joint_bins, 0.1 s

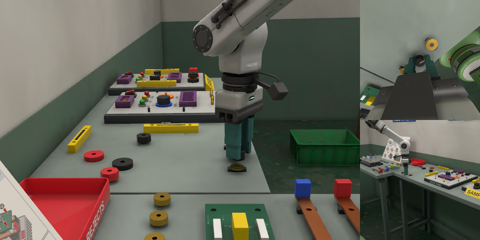R joints -73 75 134 106 -58 -56 -8, 601 108 19, 0 0 -100, -67 -75 0, 29. Torso joints 568. Base. Camera 734 823 310, -3 -95 -30, -100 3 -3

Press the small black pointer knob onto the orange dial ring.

128 128 128 128 128 128 128 0 128 128 128 128
